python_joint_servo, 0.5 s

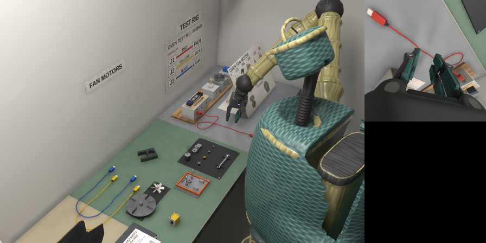R joints 146 45 8 132 78 36 -58, 583 -348 91, 25 -2 -97, 75 63 18, 34. Torso joints 696. Base. Camera -414 1018 1276, 57 -57 -59, -70 -71 1
arm.servo_j([2.543, 0.794, 0.136, 2.302, 1.364, 0.635, -1.008])
arm.gripper.move(0.034)
torso.move(0.696)
base.move(0.000, 0.000, 0.000)

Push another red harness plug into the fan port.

arm.servo_j([2.618, 0.753, -0.023, 2.367, 1.341, 0.515, -1.623])
